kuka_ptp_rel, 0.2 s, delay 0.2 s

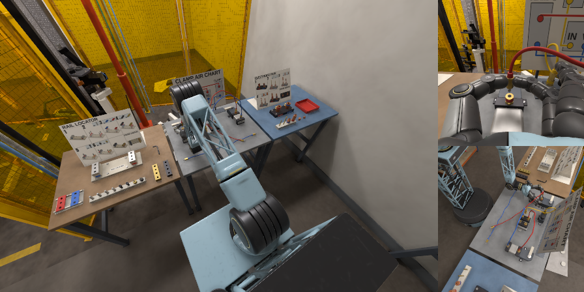R joints -2 66 -4 105 0 -78 96, 927 -25 123, 100 -1 -5, -1 -100 -3, 6, tips 0 -17 158, 30 96 176, 0 12 161, -30 96 176. Torso joints 633. Camera 7 166 930, 56 -31 -77, -49 -87 0

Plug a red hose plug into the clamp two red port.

PTP_REL {A1 -0.03, A2 0.21, A3 -0.13, A4 -0.29, A5 -0.07, A6 -0.09, A7 -0.21}
GRIP(0.0)
